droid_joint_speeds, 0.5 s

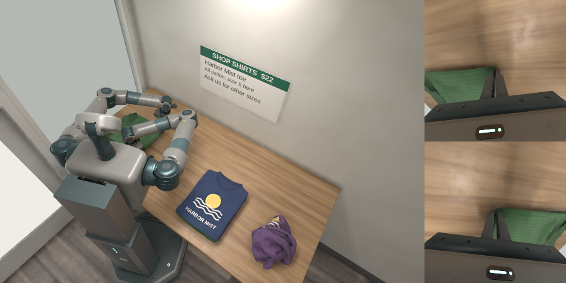R joints 79 0 -101 124 -118 91 148, 382 107 19, 22 8 -97, 36 92 16, 8. L joints 85 10 -100 84 -92 92 -126, 591 24 19, -10 21 -97, -37 -92 -16, 5. Torso joints 718. Base. Camera -435 -523 1319, 62 11 -78, 23 -97 4

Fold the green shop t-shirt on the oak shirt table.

[0.02, -0.01, 0.02, 0.00, 0.02, 0.01, 0.00, 0.96, 0.01, 0.01, 0.01, 0.01, 0.01, 0.01, -0.01, 0.96, 0.000, 0.000, 0.000, 0.000]
